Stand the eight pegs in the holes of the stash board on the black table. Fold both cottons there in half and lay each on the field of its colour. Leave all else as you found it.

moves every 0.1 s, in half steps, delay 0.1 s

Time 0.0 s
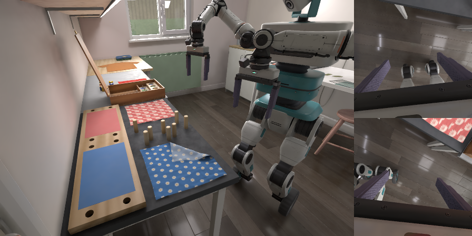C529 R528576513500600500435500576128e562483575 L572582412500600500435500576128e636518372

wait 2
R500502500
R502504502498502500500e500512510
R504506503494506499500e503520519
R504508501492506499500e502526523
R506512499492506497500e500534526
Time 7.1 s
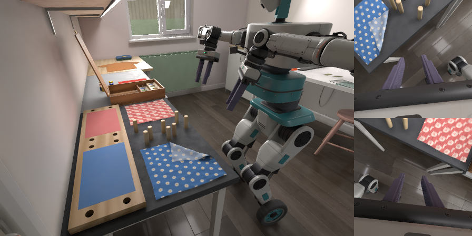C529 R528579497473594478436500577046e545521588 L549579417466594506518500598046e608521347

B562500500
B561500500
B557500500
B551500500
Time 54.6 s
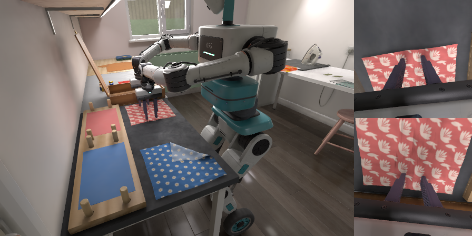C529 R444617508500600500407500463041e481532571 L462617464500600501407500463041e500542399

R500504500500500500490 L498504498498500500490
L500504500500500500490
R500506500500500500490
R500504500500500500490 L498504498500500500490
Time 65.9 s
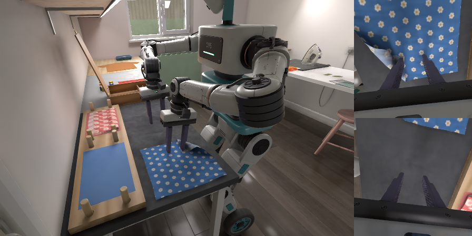C529 R473607438500600500408499460050e461534512 L496616395489599495408488462050e542537334

L514470513
L512462490500500498500
L510474463503500496500
R501500496 L512488443503500494500
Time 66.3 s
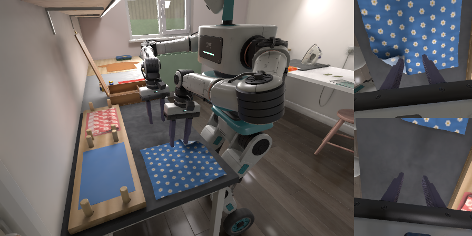C529 R473607438500600500408499460050e461534512 L500610396489599495408489462050e542535334

R507500483 L513496435
R514500468 L513498435501500496500
R524500445 L511498433501500494500
R533500424 L511496433503500494500
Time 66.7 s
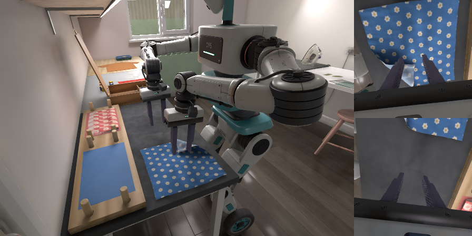C529 R475607433500600500408500460050e461534509 L502609382493600497408492461050e556533329

R537500413 L513496433503500494500
R537500411500500500500 L513496435501500494500
R537500413e535494417 L511496435501500496500
R534500421 L511498437501500496500
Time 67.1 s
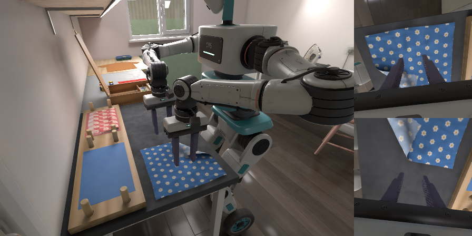C529 R484607414500600500408500460050e466536489 L505608367497600499408497462050e568531327

R527500438 L511498447501500496500
R517500458 L509498459501500496500
R508500479 L504498476
hold
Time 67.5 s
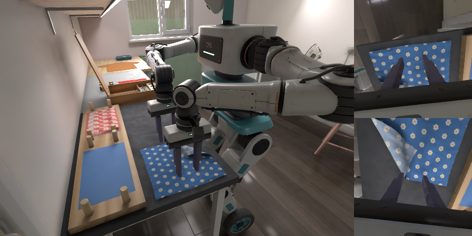C529 R489607402500600500408500460050e473535475 L507607356500600500408500462050e575530326

R500500500 L500500500
hold
R498500500 L500504500
R487506492498502500500 L500518500
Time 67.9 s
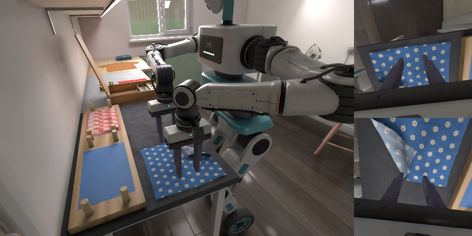C529 R489607401500600500408500460050e474535475 L507607356500600500408500462050e575530326

R478516484 L500532500
R476528484498502498500 L500540500500502500500
R480534486496504497500 L500540498e492504501
R497534495 L498530500
